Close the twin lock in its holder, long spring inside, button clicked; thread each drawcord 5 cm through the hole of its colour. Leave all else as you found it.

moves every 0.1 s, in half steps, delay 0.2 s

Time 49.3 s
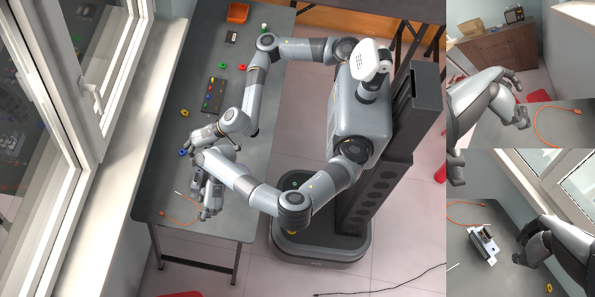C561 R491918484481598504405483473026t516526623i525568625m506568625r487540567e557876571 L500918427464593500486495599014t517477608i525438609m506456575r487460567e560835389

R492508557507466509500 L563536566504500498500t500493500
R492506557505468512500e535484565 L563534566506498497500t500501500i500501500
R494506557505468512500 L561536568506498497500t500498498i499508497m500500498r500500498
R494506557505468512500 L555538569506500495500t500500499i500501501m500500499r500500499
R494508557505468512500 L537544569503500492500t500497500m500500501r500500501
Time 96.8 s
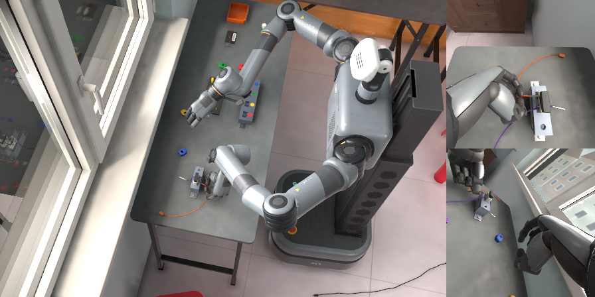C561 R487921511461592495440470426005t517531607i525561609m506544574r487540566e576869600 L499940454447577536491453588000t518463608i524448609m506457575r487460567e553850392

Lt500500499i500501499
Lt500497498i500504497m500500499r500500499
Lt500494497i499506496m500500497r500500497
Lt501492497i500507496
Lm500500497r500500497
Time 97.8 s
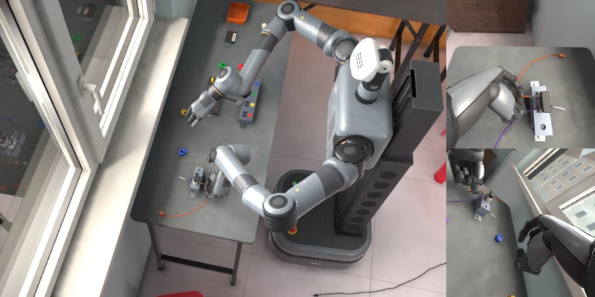C561 R487921511461592495440470426005t517531607i525561609m506544574r487540566e576869600 L499940454447577536491453588000t518461607i524450609m506457569r487460561e553850392

L498496498497502492500m500500497r500499498
L498492498496506480500m500500497r500499498
L496488500495510470500m500499498
L494488501493512467500r500499499
L490488501493512467500m500499499
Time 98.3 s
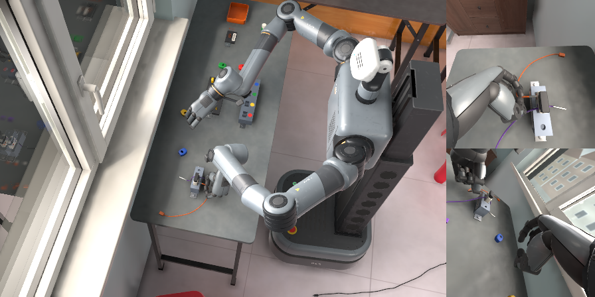C561 R487921511461592495440470426005t517531607i525561609m506544574r487540566e576869600 L499939454459584536489457589000t518461607i524450609m506456564r487459557e553850393

L488488501493512467500r500499499
L486488503493512467500
L484490504495510468500
L484492502495508474500
L488494501496506480500e486500524
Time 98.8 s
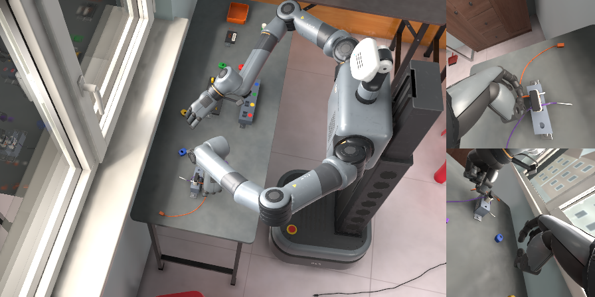C561 R487921511461592495440470426005t517531607i525561609m506544574r487540566e576869600 L497936454487594533487466593000t518461607i524450609m506455563r486457556e548851399

L494496503497504488500e490494519
hold
hold
hold
hold
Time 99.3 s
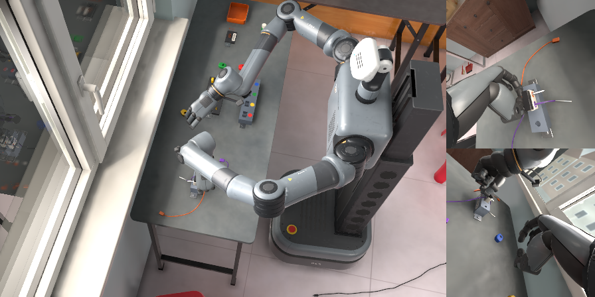C561 R487921511461592495440470426005t517531607i525561609m506544574r487540566e576869600 L496935455501595531487469594000t518461607i524450609m506455563r486457556e546850403

hold
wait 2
Lt500496498i500504497
Lt500506502i501493501m500501504r500501504
Lt499518503i502478503m500501509r500503507
Lt500523504i503472503m500499508r500501506
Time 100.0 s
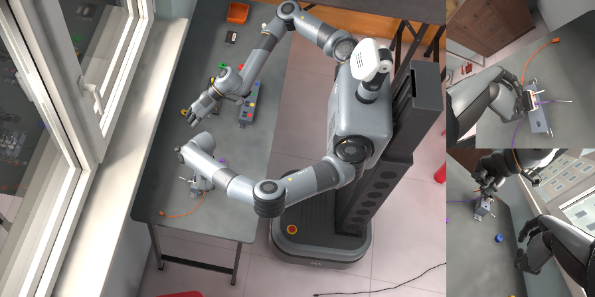C561 R487921511461592495440470426005t517531607i525561609m506544574r487540566e576869600 L496936455500595531487469594000t517462607i524448609m506456564r487458557e546850403

Lt500518502i502476501m500500506r500500506
Lt500511501i501488500m500500504r500500504
Lt500505499i500497500
Li500501500
Lr500500501
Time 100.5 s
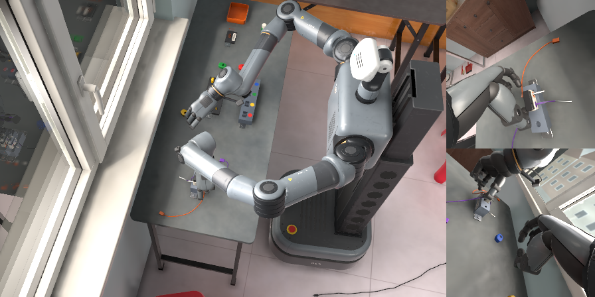C561 R487921511461592495440470426005t517531607i525561609m506544574r487540566e576869600 L496936455500595531487469594033t517487611i527419612m506456575r487460566e546850403

hold
R497500488502498500500 L507492493
R490504459504494498500 L526476475502500502500
R483506429506488497500 L539468450505498506500
R479506410506484497500 L544474419505498510500
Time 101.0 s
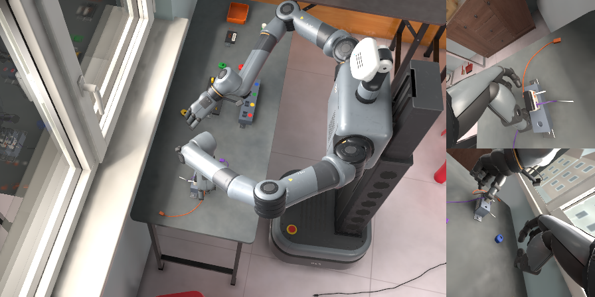C561 R485922506462592495442472424005t517531607i525561609m506544574r487540566e573869597 L499932452499595532487468594033t517487610i527420612m506456575r487460567e548849400

R476508402508484497500 L542482401505496512500
R476510402508484495500 L540486399507496511500
R476510402508484495500e447474411 L537488410507498511500
R476508404508482497500 L529490429505498510500
R478512408508484497500 L521494454
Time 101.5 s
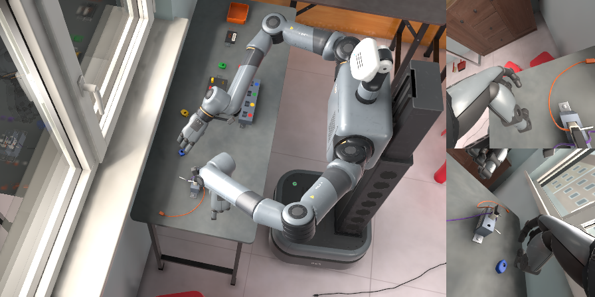C561 R479925480466594496454480414005t517531607i525561609m506544574r487540566e557865576 L509928427488592537489462592033t517487610i527420612m506456575r487460567e570842379

R485526413504490498500 L510498479500500502500
R490534427502496500500
R497532448500498500500
R501524468
R503512486 L500498500
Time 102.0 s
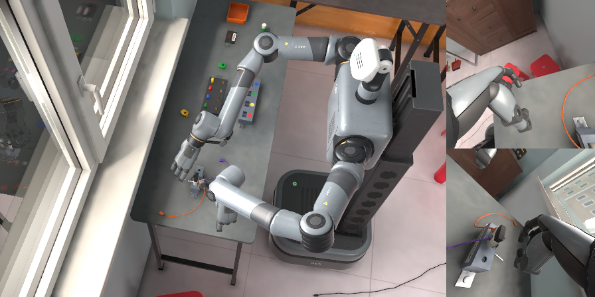C561 R476931461468595497460483410005t517531607i525561609m506544574r487540566e551866555 L511927423486592537489461591033t517487610i527420612m506456575r487460567e577841375

L500498500
hold
hold
R500500500
hold
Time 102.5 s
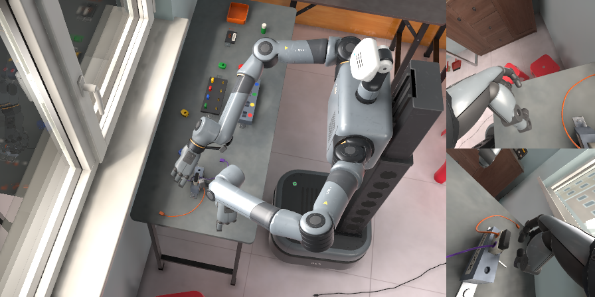C561 R476932460468595497460483410005t517531607i525561609m506544574r487540566e551867553 L511927423486592537489461592033t517487610i527420612m506456575r487460567e576841375

R500500500
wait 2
R510510497
R522518496
R524516496
R518508496
R516502496
R514502499
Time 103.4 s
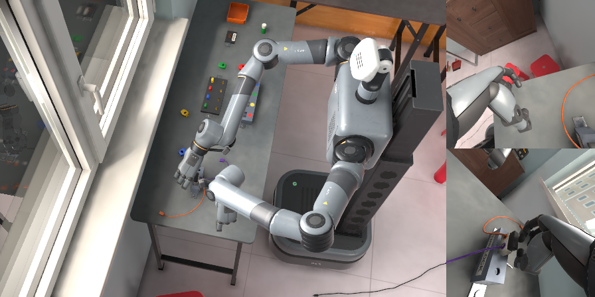C561 R480935459468595496460483410005t517531607i525561609m506544574r487540566e552871554 L511927423486592537489461592033t517487610i527420612m506456575r487460567e576841375

R510502499
hold
hold
hold
hold
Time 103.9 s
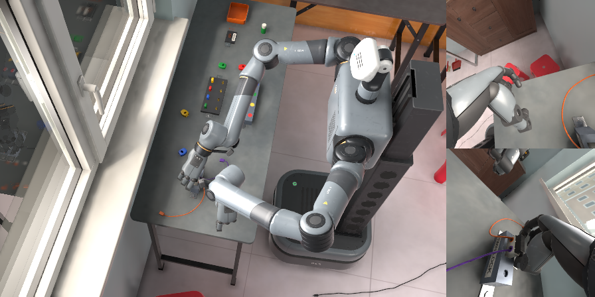C561 R482936458468595496460483410005t517531607i525561609m506544574r487540566e552872555 L511927423486592537489461592033t517487610i527420612m506456575r487460567e576841375

Rt501503501i500496500
Rt500505501i499495500
Rt500505500i499495499
Rt500504500i499494500
Rt500503500i499495500
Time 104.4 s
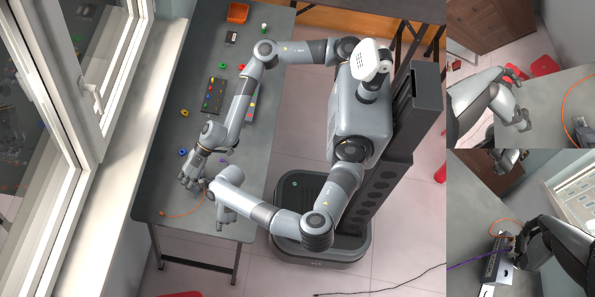C561 R482936458468595497460483410000t517534608i525557609m506544574r487540566e552872555 L511927423486592537489461592033t517487610i527420612m506456575r487460567e576841375

Rt500503500i499495500
Rt500504499
Rt501501499i500498499
Rt501503498i500496497m500500498r500500498
Rt501504497i499495496m500500497r500500497
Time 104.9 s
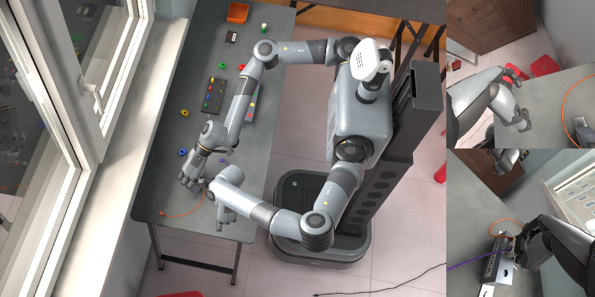C561 R482936458468595497460483410000t517538608i524552610m506544574r487540566e552872555 L511927423486592537489461592033t517487610i527420612m506456575r487460567e576841375

Rt501506497i499494496m500500497
Rt501503498i500496498m500500497r500500497
R496500500m500500497r500500497
R476502504500502500500i500497498m500500497e497492486
R459508508r500501498e496490476
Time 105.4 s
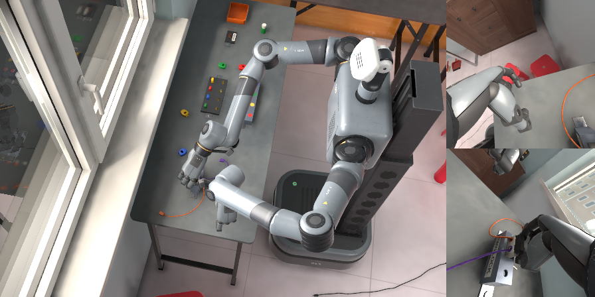C561 R482936458468595497460483410000t517537608i524551609m506544570r487540562e552872555 L511927423486592537489461592033t517487610i527420612m506456575r487460567e576841375

R459520508e497496474
R467532507500500502500m500500499e499508474
R478538504
R486536503
R492520501
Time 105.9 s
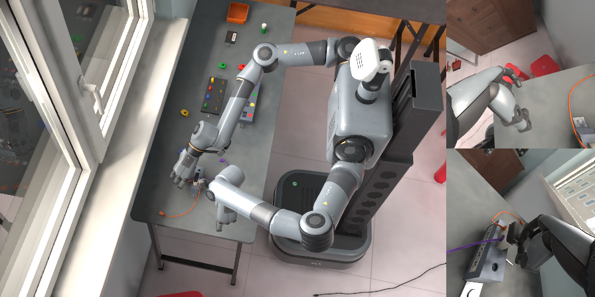C561 R473942460467595497459483410000t517537608i524551609m506544567r487541560e552872548 L511927423486592537489461592033t517487610i527420612m506456575r487460567e576841375

R498506500
hold
hold
Rt501503499i500498499
Rt500501500i500499500
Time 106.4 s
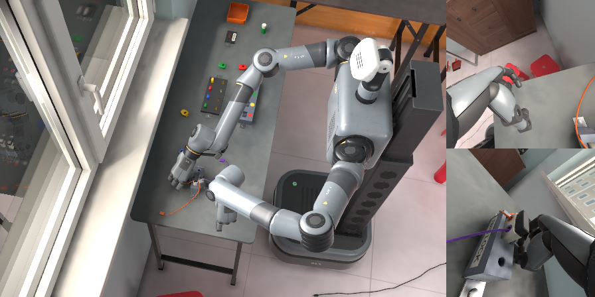C561 R472945460467594497459483410000t517537608i524551609m506544567r487541560e552874547 L511927423486592537489461592033t517487610i527420612m506456575r487460567e576841375

Rt500499500i500501500
Rt500498500i500502500
Rt500497500i500503500
Rt500493500i501509500m500500503r500499503
Rt500489500i501513500m500500505r500499505
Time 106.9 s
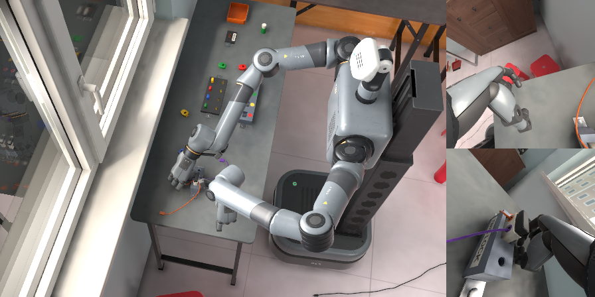C561 R472945460467594497459483410000t517535608i525554609m506544567r487541560e552874547 L511927423486592537489461592033t517487610i527420612m506456575r487460567e576841375

Rt501486500i502517500m500500505
Rt500484503i501517500m500500504r500500503
Rt500486504i501514502m500500503r500500502
Rt500490503
Rt500492502i500504502r500500501
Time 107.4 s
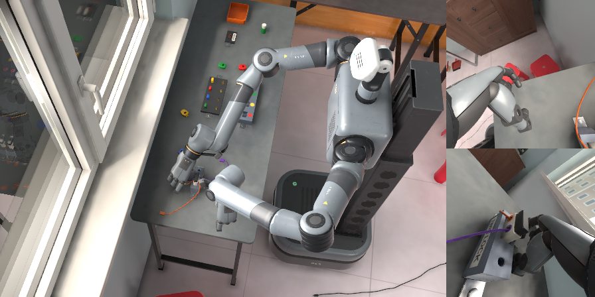C561 R472944460467594497459483410027t517517610i527576610m506544574r487540566e552874547 L511927423486592537489461592033t517487610i527420612m506456575r487460567e576841375

Rt501494501
hold
R500496504t501496501
R501470510
R504442522498502500500t501499501
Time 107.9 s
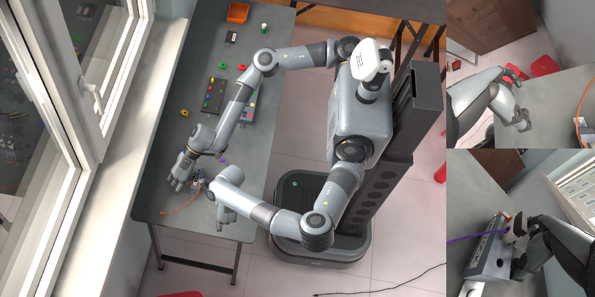C561 R472944460467594497459483410036t517510611i527580612m506544575r487540567e552873547 L511927423486592537489461592033t517487610i527420612m506456575r487460567e576841375

R515432547496508500500t500503499
R525438570492514503500t500504498
R529450585490518505500
R532460591490520505500
R531466589490520505500e544510596
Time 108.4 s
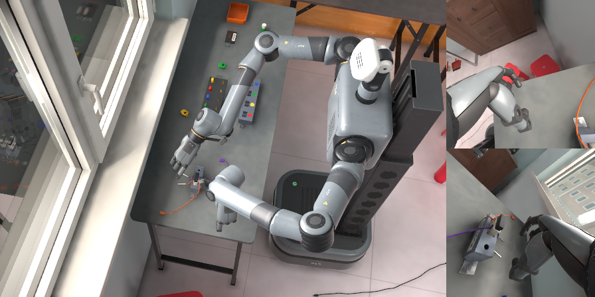C561 R476929474465593496451478415034t517512610i527580612m506544575r487540567e555870568 L511927423486592537489461591033t517487610i527420612m506456575r487460567e576841375

R529468581490518503500e545506582
R523474564492514503500e538506560
R517484547496510502500
R508492523498506500500
R503498508
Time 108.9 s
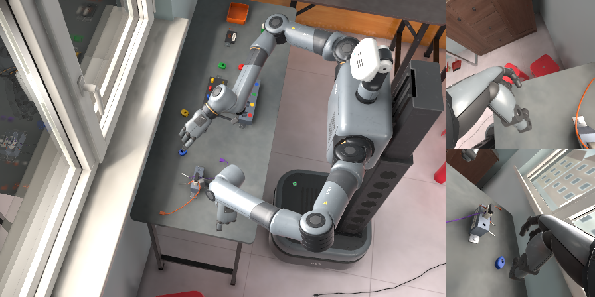C561 R483921494461592495440470426033t517512610i527580612m506544575r487540567e565873588 L511927423486592537489461592033t517487610i527420612m506456575r487460567e576841375

R500500500
hold
hold
hold
hold
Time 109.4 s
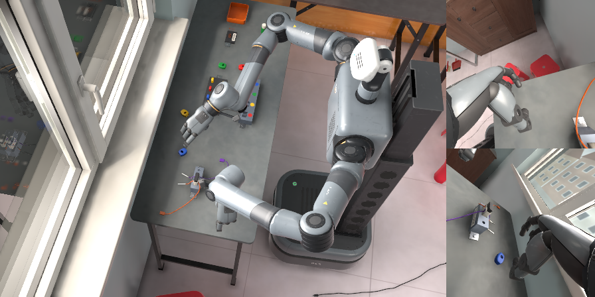C561 R483921494461592495440470426033t517512610i527580612m506544575r487540567e566873589 L511927423486592537489461592033t517487610i527420612m506456575r487460567e576841375

hold
hold
hold
hold
hold
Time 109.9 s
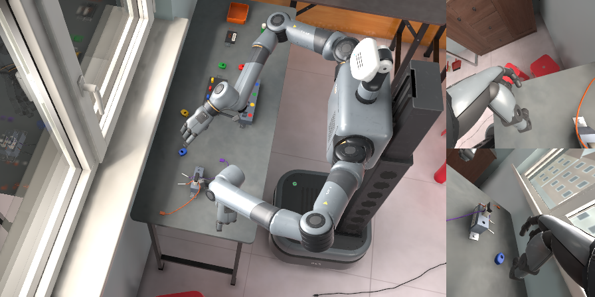C561 R483921494461592495440470426033t517512610i527580612m506544575r487540567e566872589 L511927423486592537489461592033t517487610i527420612m506456575r487460567e576841375

done
